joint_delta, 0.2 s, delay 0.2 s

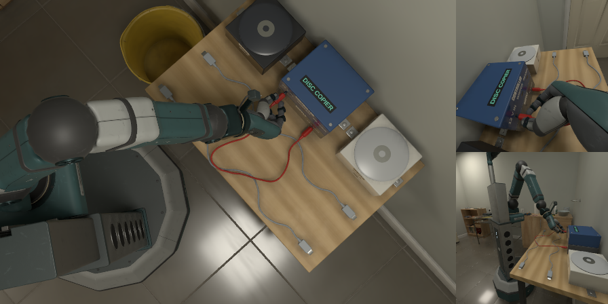R joints 87 29 121 -11 91, 121 -568 93, 63 -50 -60, -78 -42 -47, 1, tips 16 36 124, 17 58 125, 7 45 63. Torso joints 587. Base. Camera -86 -404 1373, 9 -2 -100, -20 -98 1

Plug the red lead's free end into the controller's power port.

R496507494497520499t503517494i503483493m500500500 B500500500
